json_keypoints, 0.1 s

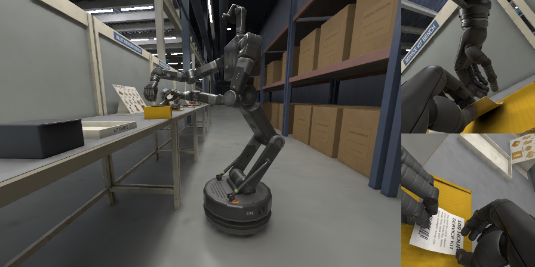R 602 -70 943, 0 -1 -100, 39 92 -1, 21, tips 15 29 124, 21 64 125, 4 65 125, -13 66 122, -28 67 109. L 526 -45 939, 82 -4 -58, -58 -2 -82, 0, tips 15 -42 123, 21 -54 125, 5 -55 123, -12 -53 121, -28 -53 109. Base. Camera 476 1271 938, -15 -97 -18, -99 16 -2
{"right": {"points": [602.1, -69.2, 1063.3, 594.2, -88.9, 943.5, 609.9, -51.5, 943.2], "thumb": [15.1, 29.0, 124.3], "index": [21.1, 64.2, 125.4], "middle": [4.3, 65.0, 125.0], "ring": [-12.5, 65.7, 121.8], "little": [-27.5, 67.1, 109.2]}, "left": {"points": [427.8, -40.3, 1008.2, 520.0, -45.2, 930.9, 531.5, -44.9, 947.2], "thumb": [15.5, -42.5, 122.9], "index": [20.9, -53.6, 124.9], "middle": [4.8, -55.0, 123.3], "ring": [-12.1, -52.9, 120.9], "little": [-27.9, -53.2, 109.3]}, "base": [0.0, 0.0, 0.000]}

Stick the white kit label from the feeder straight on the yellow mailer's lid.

{"right": {"points": [602.6, -52.2, 1048.3, 595.0, -71.6, 928.4, 610.7, -34.4, 928.2], "thumb": [15.2, 28.7, 124.5], "index": [21.1, 63.8, 125.0], "middle": [3.5, 65.1, 125.5], "ring": [-12.6, 66.4, 121.8], "little": [-27.4, 67.0, 109.2]}, "left": {"points": [424.0, -39.9, 997.1, 516.1, -44.8, 919.7, 527.7, -44.5, 936.0], "thumb": [16.1, -48.3, 121.2], "index": [20.4, -47.6, 122.6], "middle": [4.8, -52.7, 122.1], "ring": [-12.6, -53.6, 121.3], "little": [-27.7, -53.4, 109.3]}}
